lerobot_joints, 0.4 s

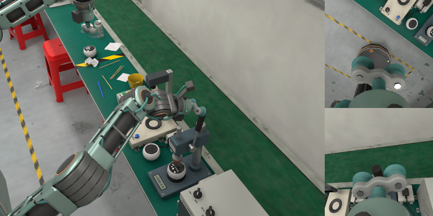R joints 131 11 56 68 43 -1 145, 779 -97 451, 84 13 -53, 16 -99 1, 40. L joints 157 6 -4 57 -21 -100 -146, 561 299 574, 1 0 -100, 34 -94 1, 40. Torso joints 615. Camera 310 -742 1192, 34 64 -69, 89 -46 1
{"right_j1.pos": 130.7, "right_j2.pos": 11.2, "right_j3.pos": 56.4, "right_j4.pos": 67.8, "right_j5.pos": 43.4, "right_j6.pos": -0.7, "right_j7.pos": 145.5, "right_grip.pos": 100, "left_j1.pos": 156.7, "left_j2.pos": 5.9, "left_j3.pos": -4.3, "left_j4.pos": 56.6, "left_j5.pos": -20.8, "left_j6.pos": -99.5, "left_j7.pos": -146.1, "left_grip.pos": 100, "t1.pos": 614.7}

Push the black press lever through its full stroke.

{"right_j1.pos": 118.9, "right_j2.pos": -1.9, "right_j3.pos": 51.9, "right_j4.pos": 36.3, "right_j5.pos": 38.6, "right_j6.pos": -12.1, "right_j7.pos": 137.7, "right_grip.pos": 100, "left_j1.pos": 156.7, "left_j2.pos": 5.9, "left_j3.pos": -4.2, "left_j4.pos": 56.6, "left_j5.pos": -20.8, "left_j6.pos": -99.6, "left_j7.pos": -146.1, "left_grip.pos": 100, "t1.pos": 614.7}
